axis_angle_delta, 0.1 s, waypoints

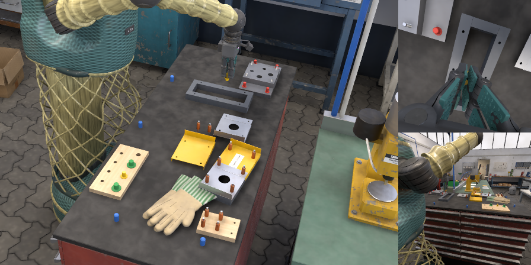R 632 74 119, 0 -1 -100, 21 -98 1, 5. Base. Camera 1363 -1543 1214, -36 69 -62, 86 50 7

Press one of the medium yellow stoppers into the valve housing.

position: 0.5 3.0 0.0; rotation: 0.66 -0.71 -0.24 0.4; gripper: 0.0
base: 0.0 0.0 0.0
